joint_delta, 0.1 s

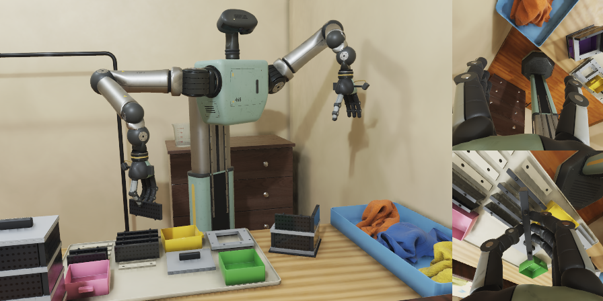R joints 84 130 -109 127 -69 -10 -20, 130 -545 190, 0 0 -100, -24 97 0, 6, tips 0 -13 144, 23 11 146, 0 11 147, -23 11 146. L joints 138 35 -125 113 -71 33 -109, 482 202 445, 0 0 -100, 0 -100 0, 126, tips 0 76 145, 23 -74 147, 0 -74 147, -23 -74 147. Torso joints 840. Base. Camera 1373 -1314 607, -71 68 -17, 69 72 -3

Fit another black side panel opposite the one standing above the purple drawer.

R502428496547495478704494t500518492i500490496m500489496r500490496 L496501499502503495502500 T504 B500500500
